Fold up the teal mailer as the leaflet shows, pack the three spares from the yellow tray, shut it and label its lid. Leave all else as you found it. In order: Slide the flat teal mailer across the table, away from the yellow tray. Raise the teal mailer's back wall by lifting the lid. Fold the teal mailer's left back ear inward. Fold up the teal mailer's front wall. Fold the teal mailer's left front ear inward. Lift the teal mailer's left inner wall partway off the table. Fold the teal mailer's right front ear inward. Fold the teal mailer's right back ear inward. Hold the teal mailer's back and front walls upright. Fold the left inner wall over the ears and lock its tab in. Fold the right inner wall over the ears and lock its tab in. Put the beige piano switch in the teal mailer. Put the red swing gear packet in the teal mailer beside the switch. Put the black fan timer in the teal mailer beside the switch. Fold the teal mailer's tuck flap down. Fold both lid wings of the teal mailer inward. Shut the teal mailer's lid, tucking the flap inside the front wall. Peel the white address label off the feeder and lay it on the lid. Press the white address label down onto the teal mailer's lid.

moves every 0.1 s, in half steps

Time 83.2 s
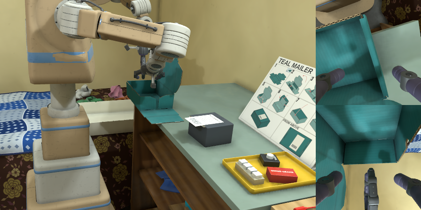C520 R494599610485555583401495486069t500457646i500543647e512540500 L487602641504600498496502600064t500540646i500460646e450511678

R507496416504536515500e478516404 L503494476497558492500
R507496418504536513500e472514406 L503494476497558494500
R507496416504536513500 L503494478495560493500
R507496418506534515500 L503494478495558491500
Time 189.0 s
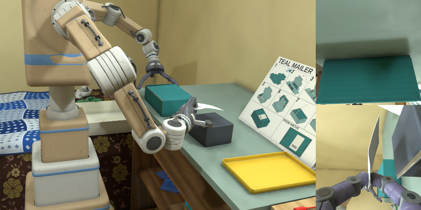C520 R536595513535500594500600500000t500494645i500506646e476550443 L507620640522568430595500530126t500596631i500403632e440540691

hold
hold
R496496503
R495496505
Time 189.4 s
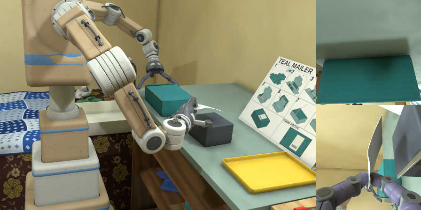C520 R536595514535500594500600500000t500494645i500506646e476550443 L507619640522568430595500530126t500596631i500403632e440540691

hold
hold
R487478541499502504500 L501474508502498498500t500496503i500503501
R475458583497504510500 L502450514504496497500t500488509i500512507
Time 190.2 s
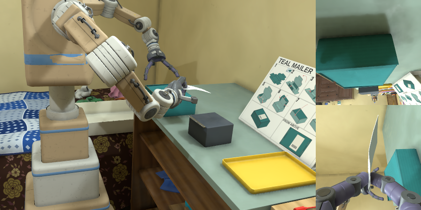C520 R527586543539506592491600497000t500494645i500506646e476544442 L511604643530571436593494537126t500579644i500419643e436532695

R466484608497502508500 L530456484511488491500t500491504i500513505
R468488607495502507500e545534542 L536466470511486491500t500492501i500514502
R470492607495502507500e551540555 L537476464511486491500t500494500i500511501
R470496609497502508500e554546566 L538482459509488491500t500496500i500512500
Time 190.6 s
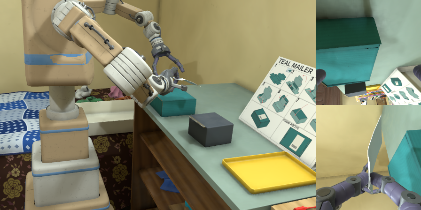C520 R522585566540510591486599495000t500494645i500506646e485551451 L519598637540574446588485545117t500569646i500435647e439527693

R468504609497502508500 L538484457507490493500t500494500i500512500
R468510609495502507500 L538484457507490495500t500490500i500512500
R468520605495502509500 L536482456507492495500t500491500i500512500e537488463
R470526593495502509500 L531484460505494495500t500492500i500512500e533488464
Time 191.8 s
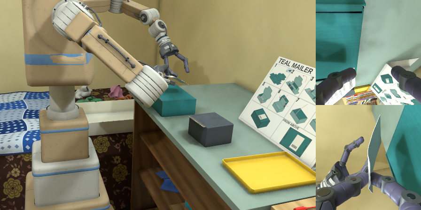C520 R514590594539517590478597492000t500494645i500506646e496568476 L530594626548574453584478550044t500537646i500477647e448525683

Lt500488500i500504500
Lt500488500
L498498500t500498499i500504499
Lt500495498i500509497
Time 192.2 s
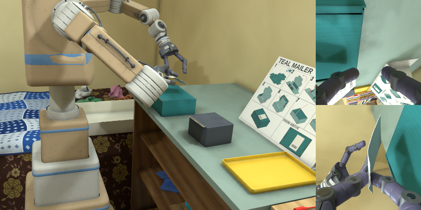C520 R514591594539517590478597492000t500494645i500506646e496568476 L529595626548574453584478550029t500527646i500481646e448525684

R496506499500500502500 Lt500497499i500503499
R496522499497502504500 Lt500492499i500507498
R496532497497502510500 Lt500489497i500511496
R498532498494502517500 Lt500501501i500497501
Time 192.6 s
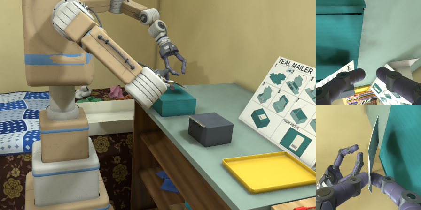C520 R514596593539521590472596490000t500494645i500506646e495569476 L529595626548574453584478550010t500517644i500490643e448525684

R498524500491500525500 Lt500502502i500491503
R496516501488500533500 Lt500504502
R496514499485498538500
R496514499485498540500e533448510
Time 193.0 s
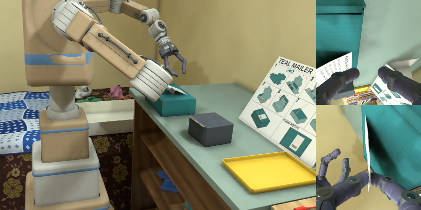C520 R514601593532537587450585482000t500494645i500506646e499564477 L529595626548574453584478550024t500521646i500480647e448525684

R496514497485500540500e532448516
R496514499483500540500
R496510497486500530500
R498502498492500515500
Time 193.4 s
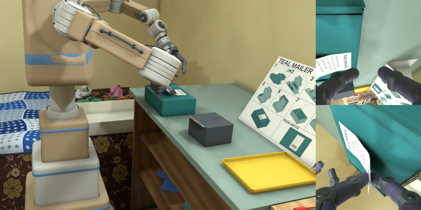C520 R513604593521552583431568475000t500494645i500506646e504555479 L529595626548574453584478550024t500521646i500480647e448525684

hold
hold
hold
hold
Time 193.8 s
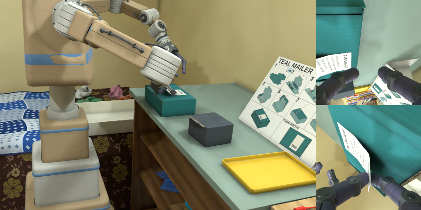C520 R513604593520553582430567474000t500494645i500506646e504554480 L529595626548574453584478550024t500521646i500480647e448525684

R496498499
hold
R496496499
hold
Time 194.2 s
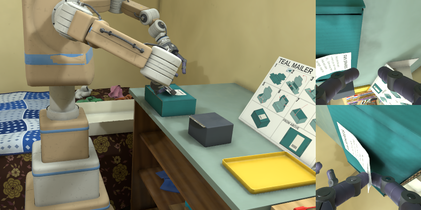C520 R513604593520553582431567474000t500494645i500506646e504554480 L529595626548574453584478550024t500521646i500480647e448525684

hold
hold
L504506472
L508514442
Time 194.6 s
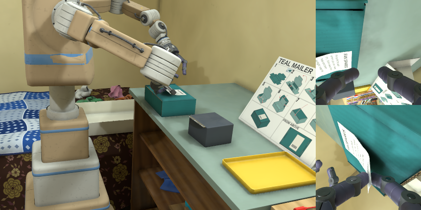C520 R513604593521553582431567474000t500494645i500506646e504554480 L530596623548574453584478550025t500521646i500480647e449525682

R498498500 L511518429
L511520433
L507530448
L502538468
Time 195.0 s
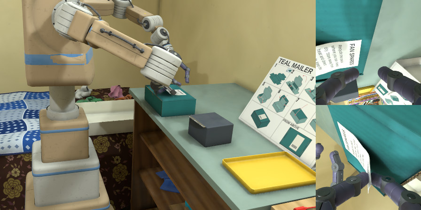C520 R513604593520553583431567474000t500494645i500506646e504554480 L533602610547575453584479550025t500521646i500480647e455529674

L500534484500502498500
L499522496
L496518499500500500500
L496516499
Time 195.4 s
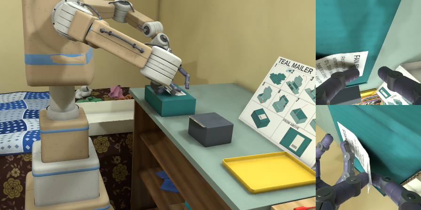C520 R513604593521553583431567474000t500494645i500506646e504554480 L533607608547574452584478550023t500521646i500481646e457534672

L498510502
hold
L499508504i500497502
Li500496502
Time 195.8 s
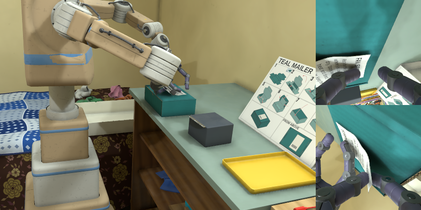C520 R513604593520553583431567474000t500494645i500506646e504554480 L533607608547574452584479550023t500521646i500482645e457534671

Rt500505498i500490496
Rt500502499i500497498 Li500496503
Rt500499500i500501500 L497506504i500495503
R496496499t500497500i500503500
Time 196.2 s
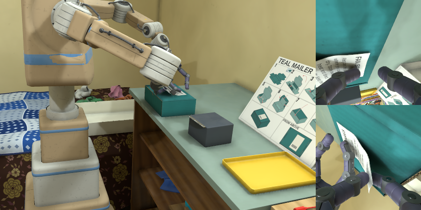C520 R513604593520553583431567474000t500493645i500508647e504554480 L533607608547574452584479550023t500521646i500482646e457534671

R494494497t500495500i500505500 Li500494503
R494492497t500488500i500512500
R492492497t500491500i500512499 Li500494503
R490492497i500511499 Li500493503
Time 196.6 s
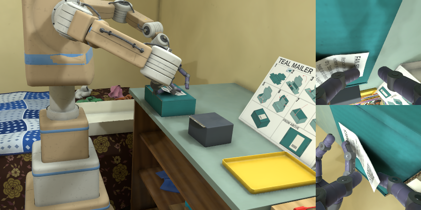C520 R513604593521553582431567475017t500483645i500516647e504553480 L533607608547574452584479550024t500521646i500481646e456534672

R488490496i500509499
R488492496
Rt500499501
Ri500502500
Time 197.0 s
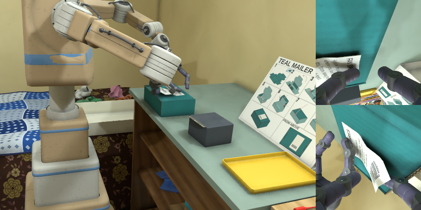C520 R512603592521553583431567475025t500482646i500523646e504553479 L533607608547574452584478550023t500521646i500481646e457534672

Ri500501500 Li500493503
Ri500499500 Li500492503
R496496497i500498500
R496494497i500497500
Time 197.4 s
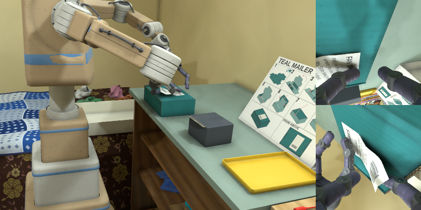C520 R512603592521553583431567474024t500481646i500521646e504553479 L533607608547574452584478550023t500521646i500481646e457534672

R496494497i500497500 Li500491503
R496494497
Ri500498501
Li500490503
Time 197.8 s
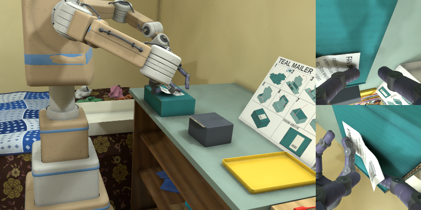C520 R511602592520553583431567474021t500481646i500519647e504553479 L533607608547574452584478550023t500521646i500481646e457534672

R496498499
Ri500499500
hold
Ri500499499
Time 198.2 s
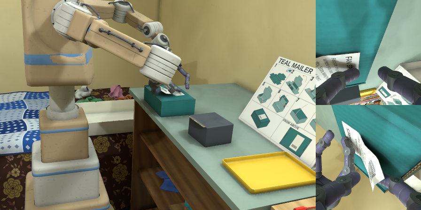C520 R511602592520553583431567474020t500481646i500518647e504553479 L533607608547574452584478550024t500521646i500481646e457534672

Li500489504
R498496500
R496494499
R494494497i500501500
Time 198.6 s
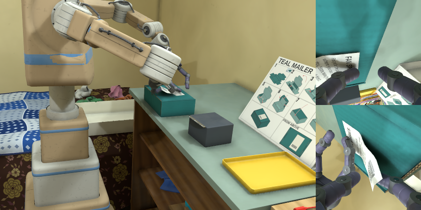C520 R511602592520553583431567474019t500481646i500517646e504553479 L533607608547574452584478550024t500521646i500480647e456534672

R494494497 Li500489503
hold
R498496500
Li500488503
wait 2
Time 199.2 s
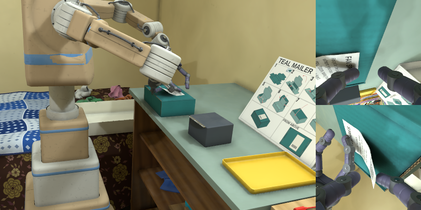C520 R511601591520553583431567474020t500481646i500518646e504552478 L533607608548574452584478550024t500521646i500480647e456534672

R489486491
R481472479
R476460467 Li500488503
R479452457502498502500
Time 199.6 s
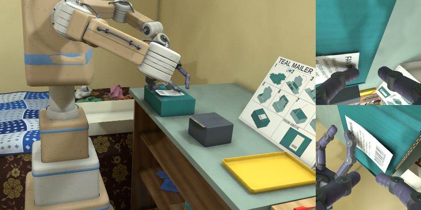C520 R508596587521553582431567475020t500481646i500518646e503549474 L533607608548574452584478550024t500521646i500480647e456534672

R484446455503490506500
R488442456503482510500
R490440456500478512500
R491442459500478512500 Li500487503
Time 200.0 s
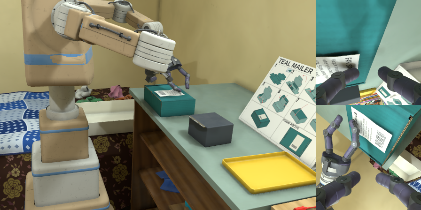C520 R505585577509552585429563468020t500481646i500518646e499540462 L533607608548574452584478550024t500521646i500480647e456534672

R493464475501486508500
R497484494
hold
hold
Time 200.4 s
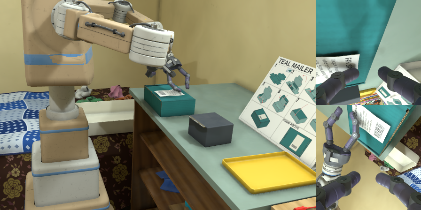C520 R504580574502552586429561465020t500481646i500518646e497536459 L533607608548574452584478550024t500521646i500480647e456534672

hold
hold
R498498502 Li500487503
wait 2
R498498502 L496492501
L492476499
